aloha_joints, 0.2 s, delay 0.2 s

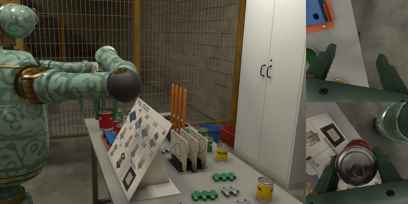R joints 112 76 -88 143 165 -138 83, 257 -314 263, -16 -13 -98, -62 78 0, 52. L joints 91 37 -88 92 121 -109 127, 514 187 159, 1 0 -100, -61 79 0, 66. Torso joints 361. Base. Camera -359 -1138 563, 70 67 -23, 69 -72 1
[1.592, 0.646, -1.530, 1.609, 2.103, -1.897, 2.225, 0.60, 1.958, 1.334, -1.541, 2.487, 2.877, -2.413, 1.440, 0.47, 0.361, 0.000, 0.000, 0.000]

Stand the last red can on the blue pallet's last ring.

[1.590, 0.646, -1.531, 1.610, 2.101, -1.896, 2.226, 0.60, 2.024, 0.966, -1.586, 2.337, 2.824, -2.286, 1.270, 0.37, 0.362, 0.000, 0.000, 0.000]
